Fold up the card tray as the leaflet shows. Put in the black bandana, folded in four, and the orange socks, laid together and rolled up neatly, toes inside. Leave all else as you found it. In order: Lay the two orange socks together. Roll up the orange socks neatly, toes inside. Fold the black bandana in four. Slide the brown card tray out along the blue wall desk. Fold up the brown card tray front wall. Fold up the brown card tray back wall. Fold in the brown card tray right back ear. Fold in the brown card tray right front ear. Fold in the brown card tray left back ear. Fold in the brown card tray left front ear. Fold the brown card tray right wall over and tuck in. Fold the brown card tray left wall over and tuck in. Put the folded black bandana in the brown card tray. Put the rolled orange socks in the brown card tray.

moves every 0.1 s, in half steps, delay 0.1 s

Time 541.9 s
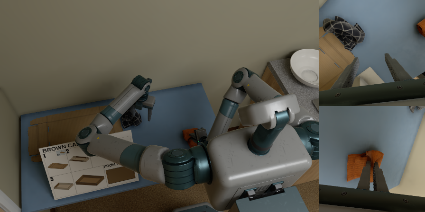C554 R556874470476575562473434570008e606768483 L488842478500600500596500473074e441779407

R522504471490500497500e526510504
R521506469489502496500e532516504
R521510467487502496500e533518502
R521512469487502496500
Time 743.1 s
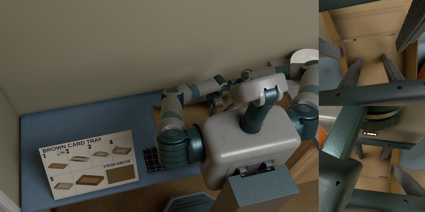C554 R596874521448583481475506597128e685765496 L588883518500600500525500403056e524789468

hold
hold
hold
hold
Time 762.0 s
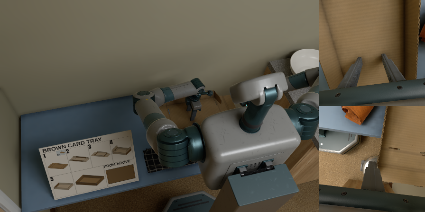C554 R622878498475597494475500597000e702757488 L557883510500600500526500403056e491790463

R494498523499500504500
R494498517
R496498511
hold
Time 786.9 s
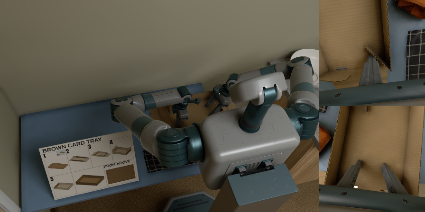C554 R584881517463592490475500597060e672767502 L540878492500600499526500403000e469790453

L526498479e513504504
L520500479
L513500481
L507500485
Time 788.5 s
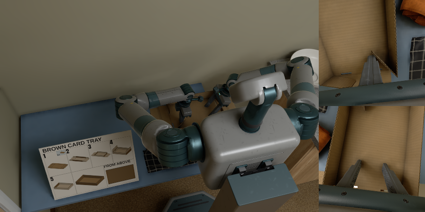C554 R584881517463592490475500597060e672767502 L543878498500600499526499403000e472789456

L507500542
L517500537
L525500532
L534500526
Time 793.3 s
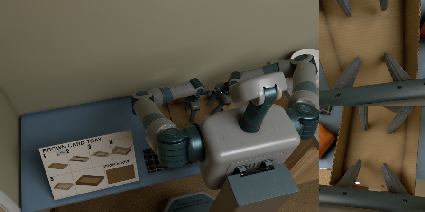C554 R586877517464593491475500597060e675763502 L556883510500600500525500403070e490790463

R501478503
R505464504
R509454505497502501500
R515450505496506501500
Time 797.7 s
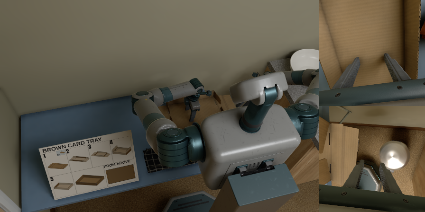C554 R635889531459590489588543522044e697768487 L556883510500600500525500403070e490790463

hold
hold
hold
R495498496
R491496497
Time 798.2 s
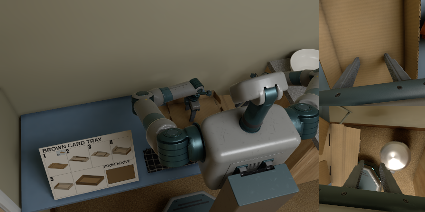C554 R633890531459591489588542522044e695769488 L556883510500600500525500403070e490790463

R489492496
R488486498
R492478497
R491472497501500498500
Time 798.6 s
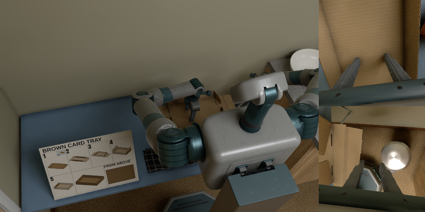C554 R632889530459591489588542522044e695768488 L556883510500600500525500403070e490790463

R491470497e503474509
R491468497501500496500
R489468496501500496500
R487468496502500494500
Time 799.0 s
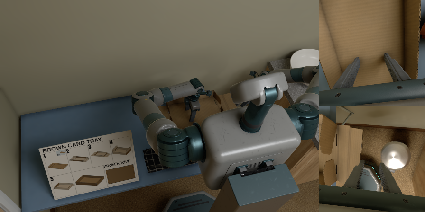C554 R632884530461591490589540522044e697764489 L556883510500600500525500403070e490790463

R487470496500500494500
R487472496500500494500
R485472495501500492500
R482472496503500492500
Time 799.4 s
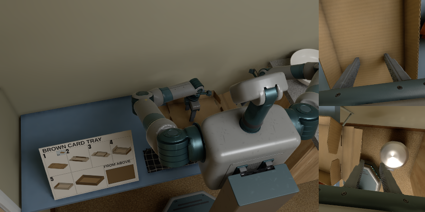C554 R630879530464593491590537523044e697758491 L556883510500600500525500403070e490790463

R482472496503500492500
R482472496503500492500
R480474496501500492500
R482478496501500492500
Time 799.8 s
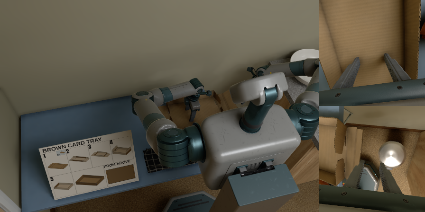C554 R628874529469595492592532523044e696754493 L556883510500600500525500403070e490790463

R482482496500500494500
R487488496502500494500
R489492496
hold
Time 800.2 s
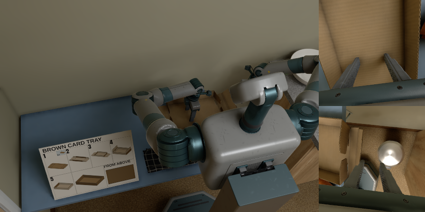C554 R626871529473596493593528524044e694750495 L556883510500600500525500403070e490790463

hold
R494500498
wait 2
R492496497501500498500
R489492496
R485488495502500494500
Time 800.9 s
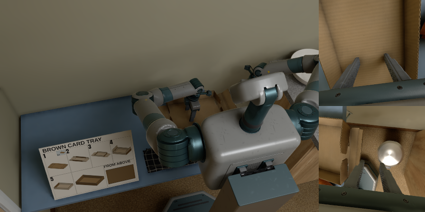C554 R626871529474596493593527524044e694749495 L556883510500600500525500403070e490790463

R482484496503500492500
R478482495501500490500e484494511
R475480494501500490500e481498513
R473480493501500490500e479498514
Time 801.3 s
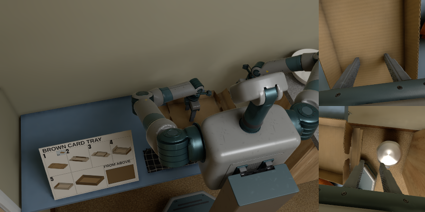C554 R624869528477597494594523524044e693747496 L556883510500600500525500403070e490790463

R473482493504500489500
R471482492504500489500
R471484492504500487500
R471486492502500486500
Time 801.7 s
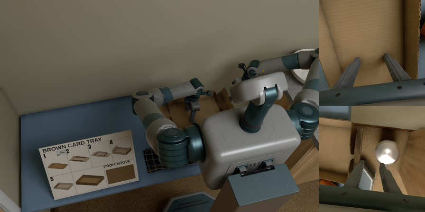C554 R620865527484599496596517524044e690746499 L556883510500600500525500403070e490790463

R472488491502500486500 L499516497
R471488492502500486500
R472490491502500486500
R473492491502500488500
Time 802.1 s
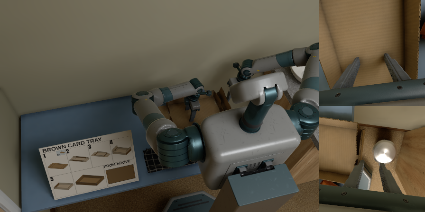C554 R616863526491600498597509524044e684744502 L556883510500600500525500403070e490790463

R475494492504500489500
R477496494503500491500
R481498494
R487498496
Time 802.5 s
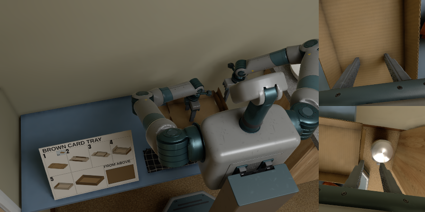C554 R611862525499600500597501524044e676743506 L556883510500600500525500403070e490790463

hold
hold
hold
R494500498
R491500497
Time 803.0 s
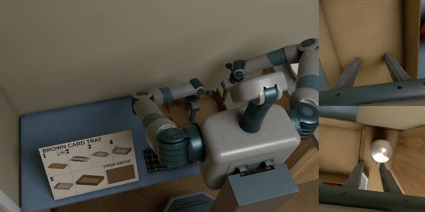C554 R610861525499600500597501524044e676743506 L556883510500600500525500403070e490790463

R485500495
R481500494
R477502492
R477504492
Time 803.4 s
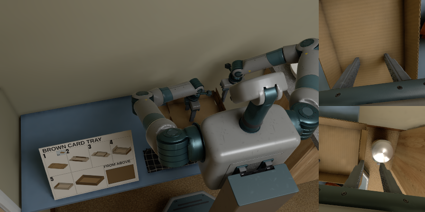C554 R608861524499600500597501524044e674743506 L556883510500600500525500403070e490790463

R477506492
R477508492e469504511
R477510492e472506510
R479512493
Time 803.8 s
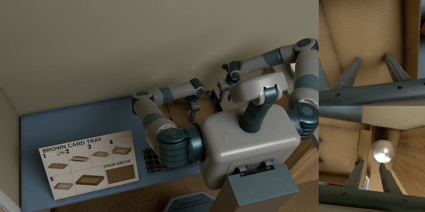C554 R605862524500600500597500524044e671744507 L556883510500600500525500403070e490790463

R483512494
R487510496
R491508497
hold
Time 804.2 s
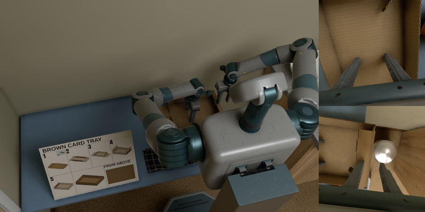C554 R602864523499600500597501524044e668745508 L556883510500600500525500403070e490790463

hold
hold
hold
hold
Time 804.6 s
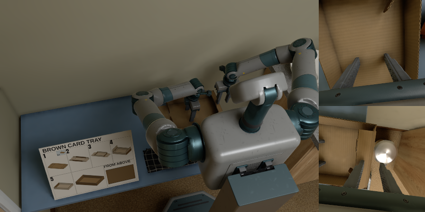C554 R602864523499600500597501524044e668745508 L556883510500600500525500403070e490790463

R498504499
R496506499
R496510499
R496514499
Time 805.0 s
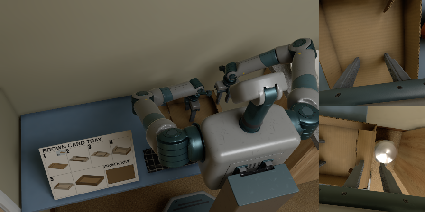C554 R601865523499600500597501524044e668746508 L556883510500600500525500403070e490790463

R498516499
R501518498
R503518499
R503518499
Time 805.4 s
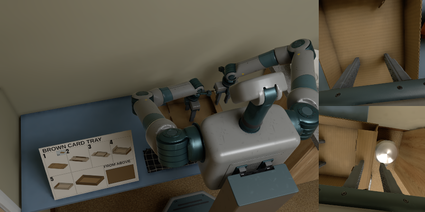C554 R600866522499600500597501524045e667747508 L556883510500600500525500403070e490790463

R503518499
hold
R504510499
hold
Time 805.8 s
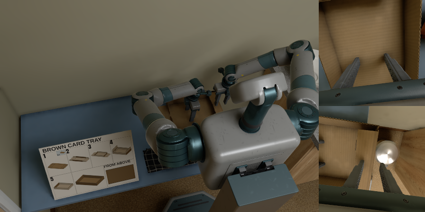C554 R600868522498600500597502524045e667748508 L556883510500600500525500403070e490790463

R506508500499500496500
hold
hold
R504506499
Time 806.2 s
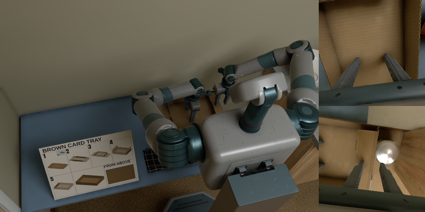C554 R600869522499600500597501525045e666748508 L556883510500600500525500403070e490790463

hold
hold
R506504500
R508504501
R512502502
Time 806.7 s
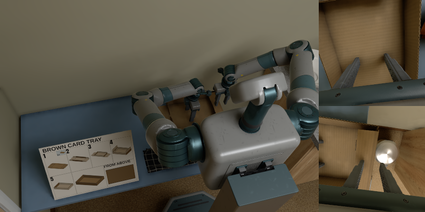C554 R600869522499600500597501525045e666748509 L556883510500600500525500403070e490790463

R514500502501500498500
R514498502
R514496502
R512494502
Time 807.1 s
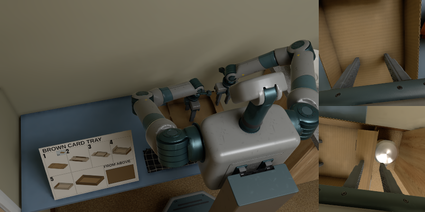C554 R602868523499600500597501525045e667748508 L556883510500600500525500403070e490790463

R512494502
R508494501
R506494500
hold
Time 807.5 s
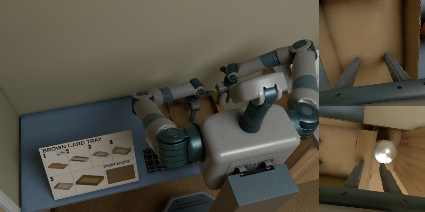C554 R603866523499600500597501525044e669747508 L556883510500600500525500403070e490790463

hold
hold
R501504498
R499506497
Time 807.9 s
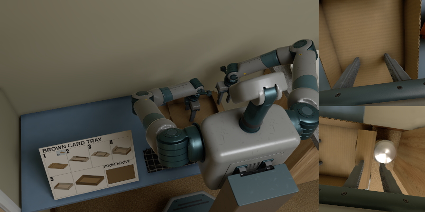C554 R604866523499600500597501524044e669746508 L556883510500600500525500403070e490790463

R496510499
R494514498
R494516498
R496518499
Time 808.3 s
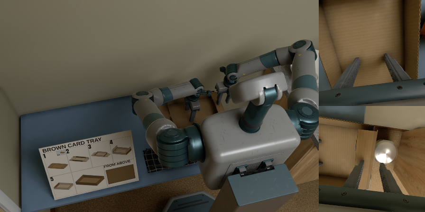C554 R602867523499600500597501525045e668748508 L556883510500600500525500403070e490790463

R499518497
R499518497
R501518498
R501520498
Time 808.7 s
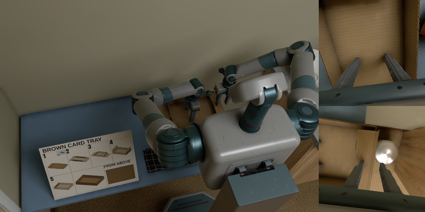C554 R602869523499600500597501525045e667749508 L556883510500600500525500403070e490790463

R503520499
R503520499
R503518499
R503516499
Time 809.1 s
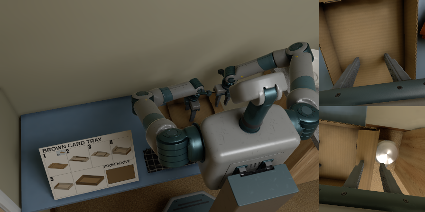C554 R601872523499600500597501525044e666751508 L556883510500600500525500403070e490790463

hold
hold
L499518497
hold
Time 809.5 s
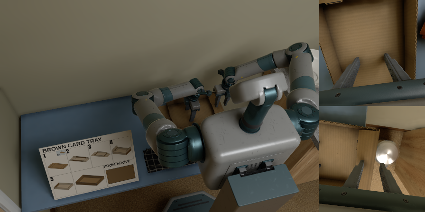C554 R601872523499600500597501525044e666751508 L556883510500600500525500403070e490790463

hold
R504514499
R504518499
R506522500
R506522500e487510502
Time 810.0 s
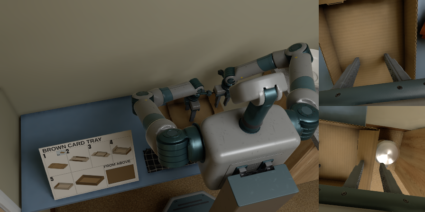C554 R601873523499600500597501525044e666752508 L556883510500600500525500403070e490790463

hold
L499516497
hold
hold
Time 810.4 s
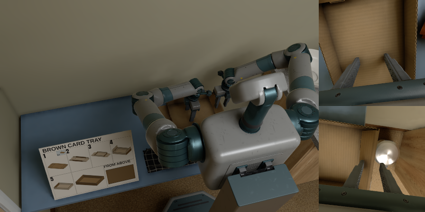C554 R601875523499600500597501525045e665752508 L556883510500600500525500403070e490790463

hold
R501508498501500498491
R499508497
R499508497
R499508497
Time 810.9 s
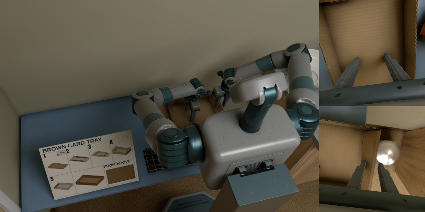C554 R601875523499600500597501525036e665753508 L556883511500600500525500403070e490790463

R499508497
L497518497
hold
hold
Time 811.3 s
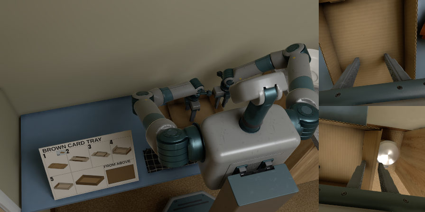C554 R600875522499600500597501525036e664753508 L556883511500600500525500403070e490790463

R503506499501500498492
R501508498
hold
R502508501
